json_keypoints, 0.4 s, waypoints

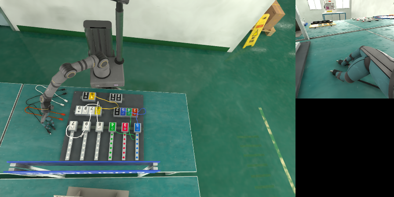R 479 -404 19, 55 48 -68, 66 -75 0, 11, tips 12 23 104, 13 57 106, 6 36 62. Base. Camera 966 85 1366, -44 20 -88, 14 98 15
{"arm": {"points": [413.6, -461.7, 100.9, 469.1, -391.8, 19.1, 489.9, -415.3, 19.1], "thumb": [12.5, 22.6, 104.3], "index": [12.9, 56.7, 105.6], "middle": [5.6, 36.3, 62.3]}, "base": [0.0, 0.0, 0.000]}

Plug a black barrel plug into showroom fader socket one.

{"arm": {"points": [413.2, -459.1, 80.8, 468.2, -388.9, -1.0, 489.2, -412.4, -1.0], "thumb": [12.6, 23.0, 104.3], "index": [12.8, 57.0, 105.4], "middle": [5.6, 36.4, 62.5]}, "base": [0.0, -0.1, 0.000]}
